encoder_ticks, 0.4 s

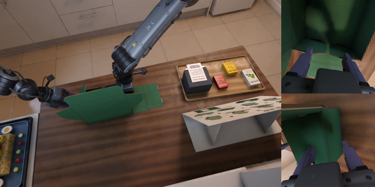R joints 48 45 -92 89 -35 2 116, 398 -126 883, 0 57 -82, 8 -82 -57, 65. L joints 64 28 -112 90 -53 -22 62, 385 137 867, 1 -3 -100, -100 -6 -1, 71. Torso joints 612. Base. Camera 806 183 1594, -49 2 -87, 16 98 -7
2591,2556,1005,3055,1644,2066,3370,65,2777,2365,777,3069,1441,1798,2756,71,612,0,0,2048

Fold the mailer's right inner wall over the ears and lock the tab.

2589,2480,981,3056,1641,1919,3406,65,2771,2360,774,3057,1448,1801,2750,72,611,0,0,2048
